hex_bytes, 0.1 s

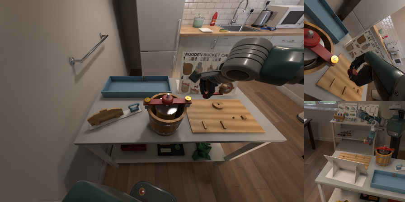R 237 298 326, 25 97 1, -5 1 100, 14, tips 16 30 124, 25 57 125, 7 62 125, -10 42 56, -22 41 51. Base. Camera 544, 0 73 69, 100 0 0

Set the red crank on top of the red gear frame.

8E97FA74B7F47E37E8FFF800800800800800800800800800800800800800800800800800800
